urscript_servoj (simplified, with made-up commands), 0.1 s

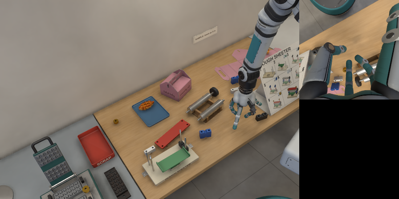R joints 21 53 116 5 12 -22, 457 -144 872, 0 2 -100, 100 -7 0, 33, tips 0 -25 147, 112 -37 129, 14 20 146, -15 20 147, -105 -34 136. Torso joints 866. Base. Camera 85 705 1846, 57 -45 -69, -71 -70 -13
servoj([0.3610, 0.9285, 2.0173, 0.0875, 0.2035, -0.3815])
rq_move(202)
set_thumb([0.000, -0.025, 0.147])
set_index([0.112, -0.037, 0.129])
set_middle([0.014, 0.020, 0.146])
set_ring([-0.015, 0.020, 0.147])
set_little([-0.105, -0.034, 0.136])
set_torso([0.866])
set_base([0.000, 0.000, 0.0000])

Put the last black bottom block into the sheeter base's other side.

servoj([0.4976, 0.9673, 2.0027, 0.0462, 0.1705, -0.2074])
set_thumb([0.000, -0.024, 0.146])
set_index([0.112, -0.036, 0.130])
set_middle([0.015, 0.020, 0.146])
set_little([-0.109, -0.036, 0.131])
